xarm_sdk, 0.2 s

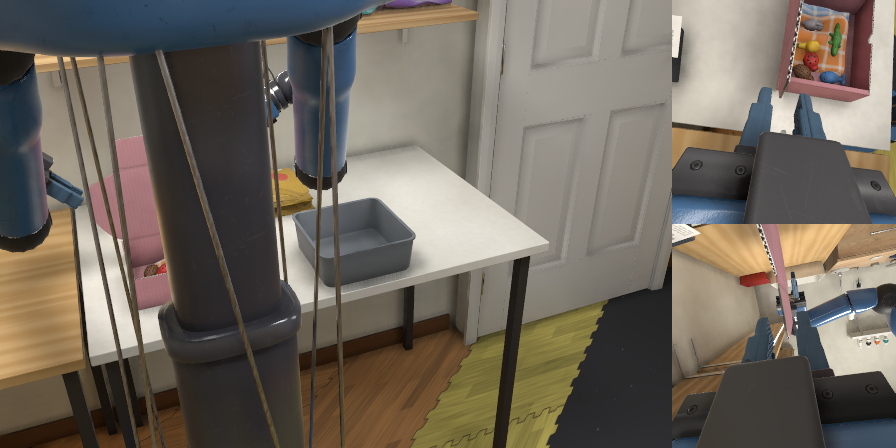R 548 -146 1074, 1 90 -43, -100 1 0, 26. L 550 180 980, -1 -71 -71, -100 1 0, 26. Base. Camera -826 118 1584, 82 -31 -48, -37 -93 -3
right.set_servo_cartesian([548.3, -145.7, 1074.1, 179.6, 64.8, -90.9])
right.set_gripper_position(236)
left.set_servo_cartesian([550.1, 180.1, 979.9, 179.7, -44.8, -90.4])
left.set_gripper_position(231)
base.move(0.0, 0.0, 0.0)

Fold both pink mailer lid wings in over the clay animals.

right.set_servo_cartesian([548.8, -128.5, 1073.7, 179.7, 64.8, -90.8])
right.set_gripper_position(173)
left.set_servo_cartesian([550.5, 166.0, 979.5, 179.8, -44.9, -90.4])
left.set_gripper_position(204)
base.move(0.0, -0.1, 0.0)
